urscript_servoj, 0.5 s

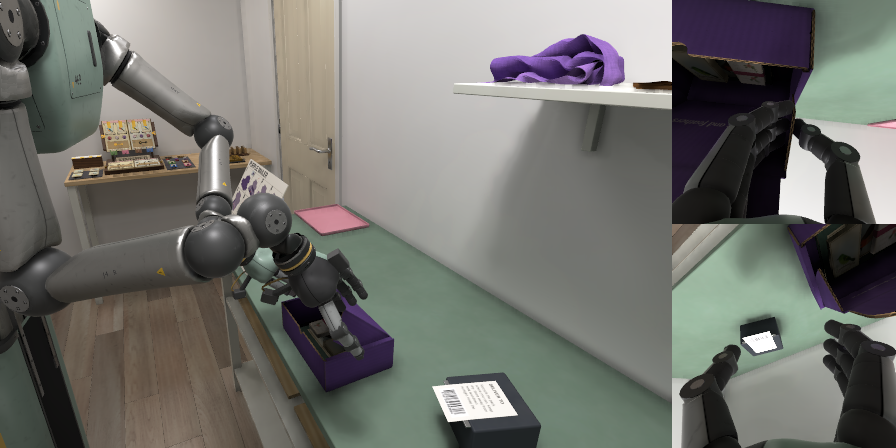R joints -4 -5 24 116 -47 -74 -49, 523 -302 199, 57 1 -82, 23 96 17, 98, tips 0 -62 145, 23 54 147, 0 54 147, -23 56 147. L joints 52 13 -114 94 9 -87 22, 489 -18 123, 75 11 -65, -18 98 -4, 0, tips 0 16 144, 23 2 146, 0 0 146, -23 -5 144. Torso joints 937. Base. Camera 338 -844 591, 26 90 -36, 96 -28 -1
servoj([-0.0784, -0.0804, 0.4152, 2.0316, -0.8251, -1.2859, -0.8499]) # right
rq_move(56) # right
set_thumb([0.000, -0.062, 0.145]) # right
set_index([0.023, 0.054, 0.147]) # right
set_middle([0.000, 0.054, 0.147]) # right
set_ring([-0.023, 0.056, 0.147]) # right
servoj([0.9002, 0.2192, -1.9831, 1.6434, 0.1618, -1.5260, 0.3926]) # left
rq_move(255) # left
set_thumb([0.000, 0.016, 0.144]) # left
set_index([0.023, 0.002, 0.146]) # left
set_middle([0.000, 0.000, 0.146]) # left
set_ring([-0.023, -0.005, 0.144]) # left
set_torso([0.937])
set_base([0.000, 0.000, 0.0000])

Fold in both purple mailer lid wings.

servoj([0.1163, -0.1340, 0.1683, 2.0514, -0.5556, -1.7510, -0.2626]) # right
rq_move(0) # right
set_thumb([0.000, -0.082, 0.141]) # right
set_index([0.023, 0.074, 0.146]) # right
set_middle([0.000, 0.072, 0.147]) # right
set_ring([-0.023, 0.074, 0.146]) # right
servoj([0.9000, 0.2188, -1.9841, 1.6415, 0.1605, -1.5246, 0.3909]) # left
set_thumb([0.000, 0.002, 0.138]) # left
set_index([0.023, 0.013, 0.139]) # left
set_middle([0.000, 0.008, 0.142]) # left
